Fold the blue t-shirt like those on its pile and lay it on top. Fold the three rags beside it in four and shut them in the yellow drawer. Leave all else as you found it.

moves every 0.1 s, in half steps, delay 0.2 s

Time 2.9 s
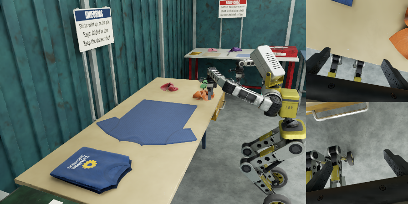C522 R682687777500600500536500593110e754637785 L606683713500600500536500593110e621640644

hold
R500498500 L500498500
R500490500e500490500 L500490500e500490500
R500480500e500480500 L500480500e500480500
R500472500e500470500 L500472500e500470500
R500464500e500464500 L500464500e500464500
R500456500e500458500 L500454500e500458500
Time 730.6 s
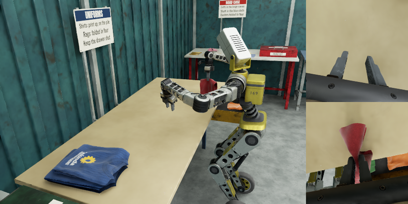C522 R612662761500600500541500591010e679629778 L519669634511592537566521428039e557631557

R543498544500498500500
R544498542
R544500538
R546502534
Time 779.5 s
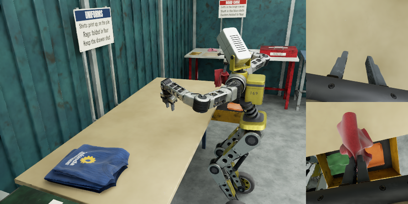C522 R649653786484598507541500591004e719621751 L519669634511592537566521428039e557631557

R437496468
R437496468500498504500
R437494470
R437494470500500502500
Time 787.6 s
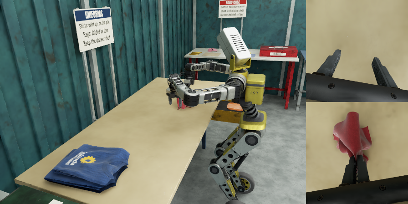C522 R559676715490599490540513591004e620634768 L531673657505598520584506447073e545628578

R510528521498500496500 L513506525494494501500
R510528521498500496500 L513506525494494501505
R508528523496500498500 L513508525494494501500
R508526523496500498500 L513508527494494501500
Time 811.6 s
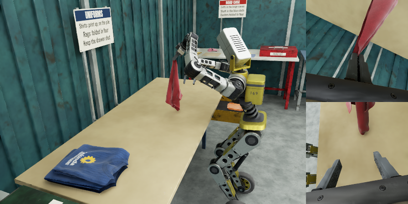C522 R564658729471570434408500540069e648639779 L530595683446571546460527412002e552592596

hold
hold
hold
hold
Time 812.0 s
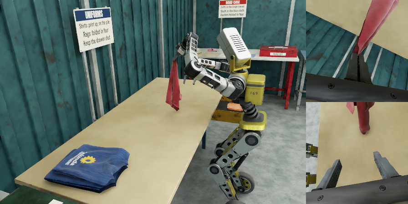C522 R564658729471570434408500540069e648639779 L530595683446571546460527412002e552592596

hold
hold
hold
hold
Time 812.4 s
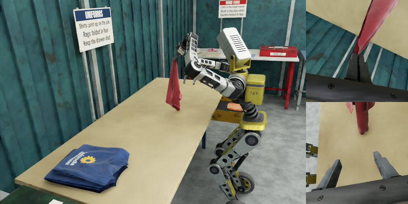C522 R564658729471570434408500540069e648639779 L530595683446571546460527412002e552592596

hold
hold
hold
hold
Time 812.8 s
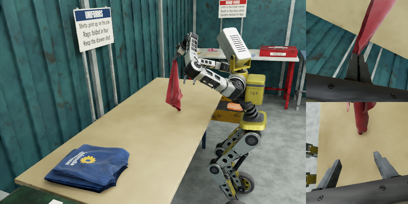C522 R564658729471570434408500540069e648639779 L530595683446571546460527412002e552592596

hold
hold
hold
hold
hold
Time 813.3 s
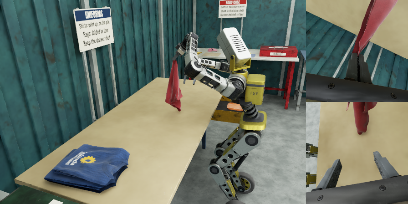C522 R564658729471570434408500540069e648639779 L530595683446571546460527412002e552592596

hold
hold
hold
hold
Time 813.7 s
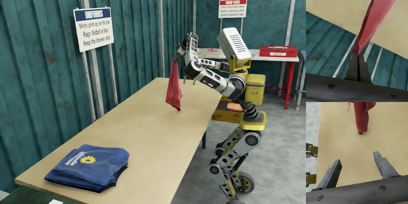C522 R564658729471570434408500540069e648639779 L530595683446571546460527412002e552592596

hold
hold
hold
hold
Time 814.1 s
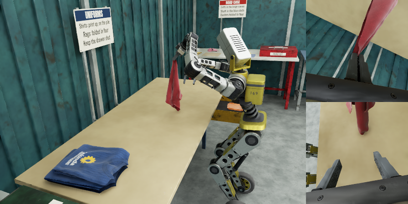C522 R564658729471570434408500540069e648639779 L530595683446571546460527412002e552592596

hold
R494502484492500505497 L500504500
R487506469485500508500 L500506500
R484510463483500508496e496512498 L500508500e501498492
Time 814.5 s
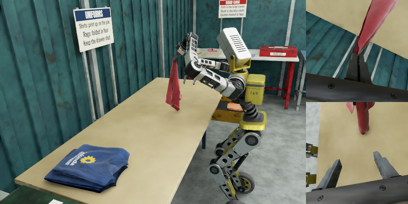C522 R564658728470568433408500540066e648639779 L530595683446571546460527413002e552592596

R484510465483500508492 L500508500
R487508467483500508500 L500506500
R486508465483500508496 L498508500
R484508465483500508500 L498508500
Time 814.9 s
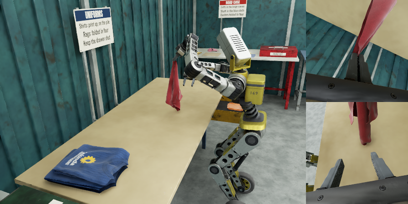C522 R560660720467557425408500540058e647643778 L530597683446571546460527413002e552592595

R486508465483500508500 L500508500500502500500
R487510467485500508500 L500508500
R486512465486500505495 L500508500
R486514463486500505500 L500508500
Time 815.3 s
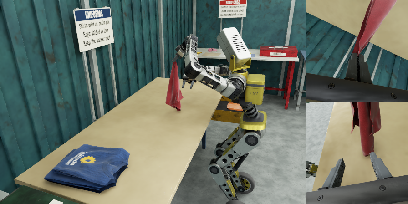C522 R557662713464545418408500540054e646648777 L530599684447571547459527413002e551593594

R486514465486500505497 L500508500
R486514465488500505500 L500506500
R485514467488500505497 L500506500
R486516465486500505500e487522489 L500508500
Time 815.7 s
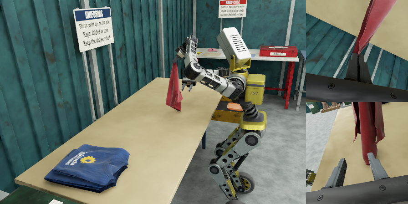C522 R554665705463536414408500540046e643654774 L530600684447571547459527413002e551594594

R487514469488500505500 L500508500
R492508481
R497502492498500502500
hold
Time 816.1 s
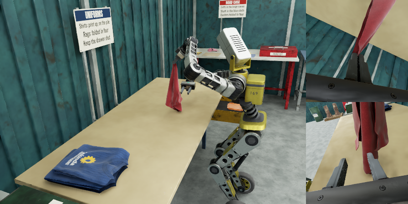C522 R551667699462528412408500540043e640658772 L530602683447571547459527413002e550595594

hold
hold
hold
hold
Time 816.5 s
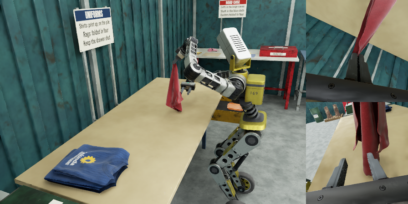C522 R551667698461528412408499540043e640658772 L530602683447571547459527413002e550595594

hold
hold
hold
hold
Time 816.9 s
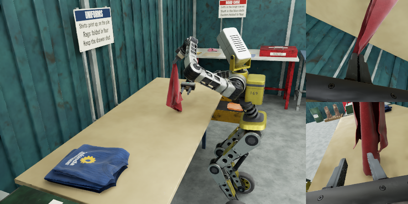C522 R551667699461528412408499540043e640658772 L530602683447571547459527413002e550595594

hold
hold
hold
hold
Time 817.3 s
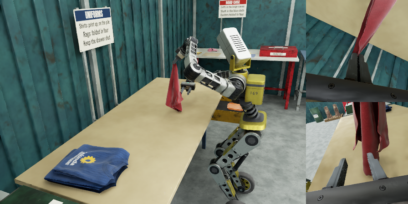C522 R551667699461528412408499540043e640658772 L530602683447571547459527413002e550595594

hold
hold
hold
hold
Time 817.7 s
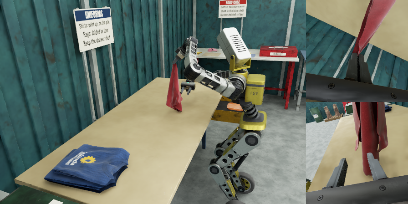C522 R551667699461528412408499540043e640658772 L530602683447571547459527413002e550595594

hold
hold
hold
hold
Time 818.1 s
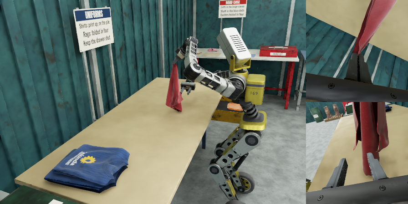C522 R551667699461528412408499540043e640658772 L530602683447571547459527413002e550595594

hold
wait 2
R500506498 L500506500
R502512496500500498500 L500510500
R500516496 L500512500
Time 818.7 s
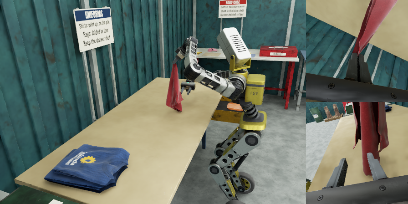C522 R551668698461528412408499540043e640658772 L530602683447570547459527413002e550595594

R500516496502500500500 L500512500
R500516496 L500512500
R500516496502500498500 L500512500500498500500
R500516496 L500512500
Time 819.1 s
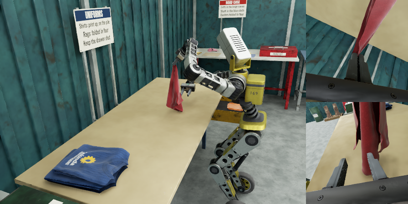C522 R551671697462529412408500540043e640660771 L530605684447571547459527413002e550596593

R499514494 L500512500500500498500
R499514494502502500500 L500512500
R500514496 L500510500
R500508498502500500500 L500506500
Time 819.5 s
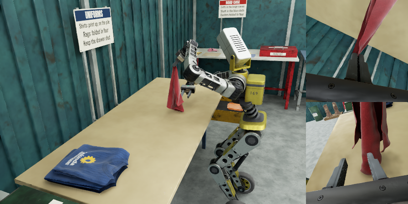C522 R551674696461530413409500540043e639661771 L530607684447571547460527413002e549597593

hold
R500500500
hold
hold
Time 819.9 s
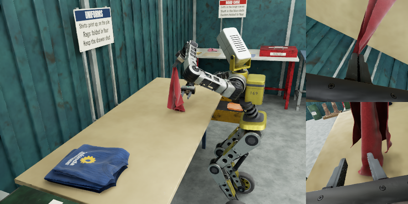C522 R551675696462531413409500540043e639661771 L530608684447571546460527413002e549598593

hold
hold
hold
hold
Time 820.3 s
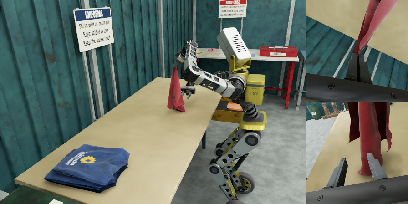C522 R551676696462531413409500540043e639661771 L530608684447571546460527413002e549598593

hold
hold
hold
hold
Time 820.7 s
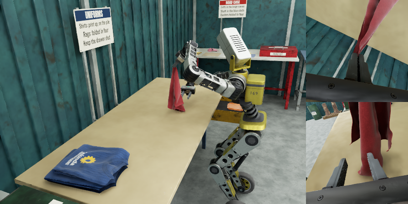C522 R551676696462531413409500540043e639661771 L530608684447571547460527413002e549598593

hold
hold
hold
hold
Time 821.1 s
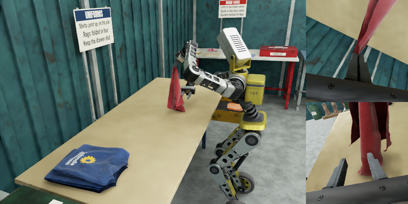C522 R551675696462531413409500540043e639661771 L530608684447571547460527413002e549598593

hold
hold
hold
hold
hold
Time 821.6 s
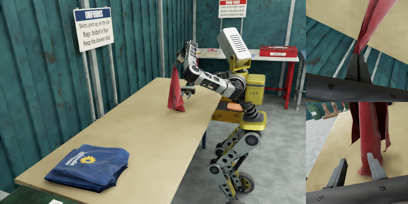C522 R551675696462531413409500540043e639661771 L530608684447571547460527413002e549598593

hold
hold
hold
hold
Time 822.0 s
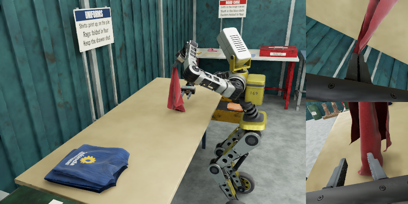C522 R551675696462531413409500540043e639661771 L530608684447571547460527413002e549598593

hold
hold
R506500495500508500500
R511500493500514500500
R515500490500518500500
